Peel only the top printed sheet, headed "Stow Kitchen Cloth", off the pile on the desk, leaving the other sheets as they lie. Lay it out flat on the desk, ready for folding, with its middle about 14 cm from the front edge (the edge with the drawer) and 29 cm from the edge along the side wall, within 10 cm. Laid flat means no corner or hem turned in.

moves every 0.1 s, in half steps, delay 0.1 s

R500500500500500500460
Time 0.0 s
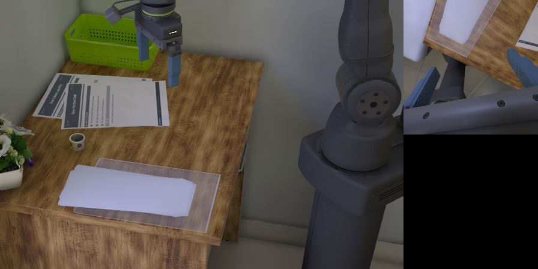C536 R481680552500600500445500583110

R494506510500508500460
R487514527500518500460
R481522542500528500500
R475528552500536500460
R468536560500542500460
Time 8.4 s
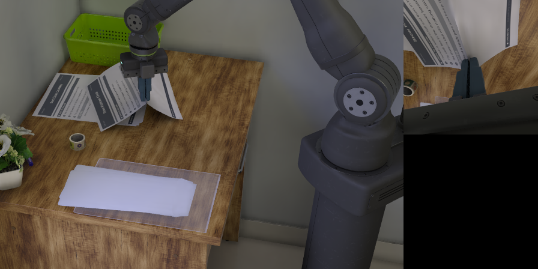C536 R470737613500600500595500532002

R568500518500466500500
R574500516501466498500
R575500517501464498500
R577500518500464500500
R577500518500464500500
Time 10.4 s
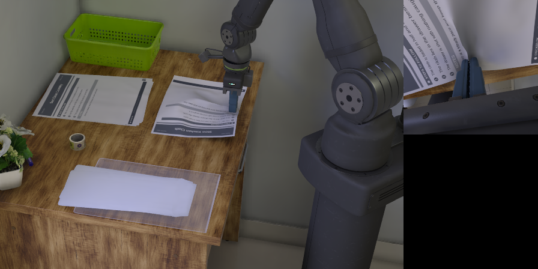C536 R527754627500600500520500598002

hold
hold
R500504500500498500540
R500504500500498500540
R500504500500500500540
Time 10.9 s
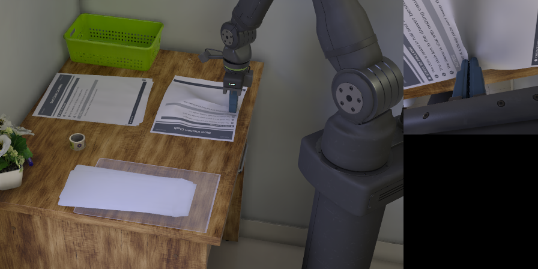C536 R527754627500600500519500598002

R500504500500500500536
hold
hold
R498500499
R498488499
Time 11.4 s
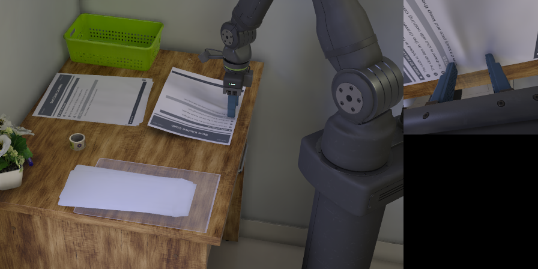C536 R527754627500600500519500598048

R500470500
R504446500
R510428499
R514412496
R519406495
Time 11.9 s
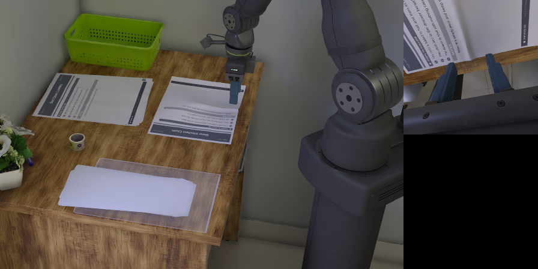C536 R527743626500600500519500598048

R524412495
R524424495
R520444497
R513468498
R505486498
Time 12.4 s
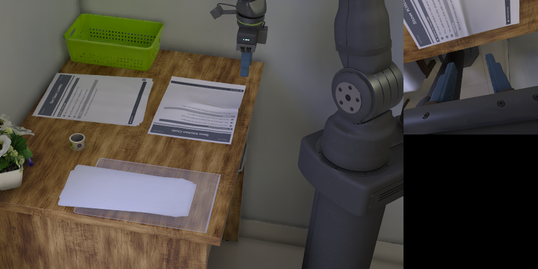C536 R533721625499600500519500598048

hold
hold
hold
hold
hold
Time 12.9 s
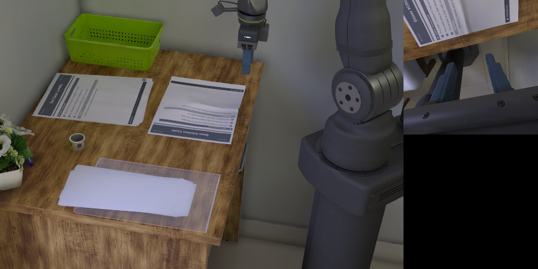C536 R534719625500600500519500598048

hold
hold
hold
hold
hold
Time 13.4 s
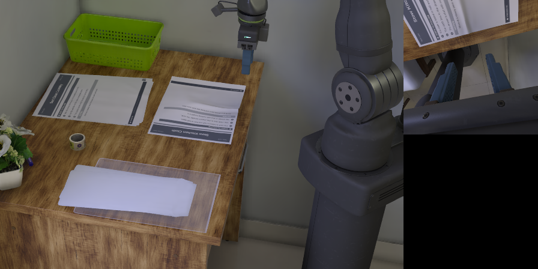C536 R534719625500600500519500598048

done
